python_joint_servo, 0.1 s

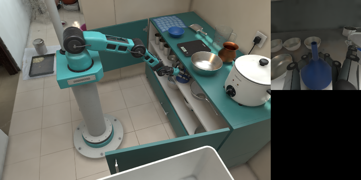R joints 0 103 45 -1 -41 90, 793 0 92, 95 0 -30, 0 -100 0, 13, tips 0 -16 122, 19 80 114, 0 12 123, -19 80 114. Camera 92 -972 1093, 19 65 -73, 96 -29 -1
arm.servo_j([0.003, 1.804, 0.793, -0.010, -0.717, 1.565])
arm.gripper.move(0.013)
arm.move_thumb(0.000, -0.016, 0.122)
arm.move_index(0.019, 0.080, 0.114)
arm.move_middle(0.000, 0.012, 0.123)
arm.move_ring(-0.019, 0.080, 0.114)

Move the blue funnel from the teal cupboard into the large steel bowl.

arm.servo_j([0.004, 1.778, 0.854, -0.012, -0.752, 1.564])
arm.gripper.move(0.000)
arm.move_thumb(0.000, -0.010, 0.120)
arm.move_index(0.019, 0.076, 0.117)
arm.move_middle(0.000, 0.003, 0.120)
arm.move_ring(-0.019, 0.076, 0.117)
